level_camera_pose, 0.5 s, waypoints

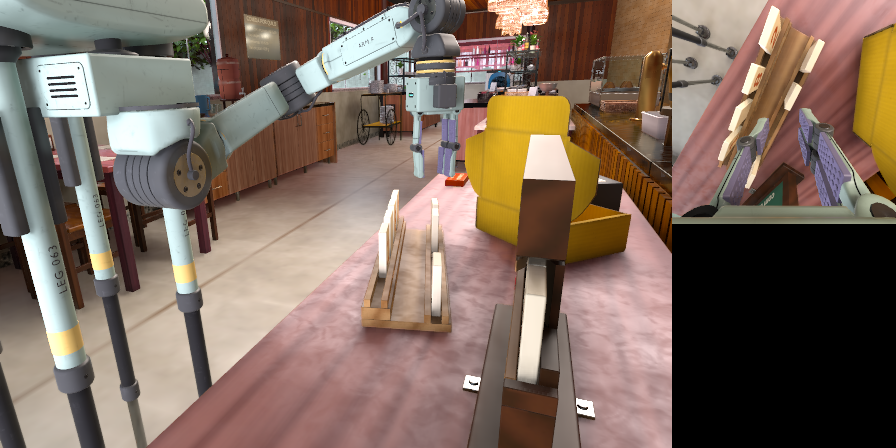R 164 138 767, 0 100 0, 97 0 24, 38. Base. Camera 1116, -1 30 95, 100 4 0
R541535442500600500597500524038 B500500500

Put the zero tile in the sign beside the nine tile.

R548546465500600500598500481038 B500499500
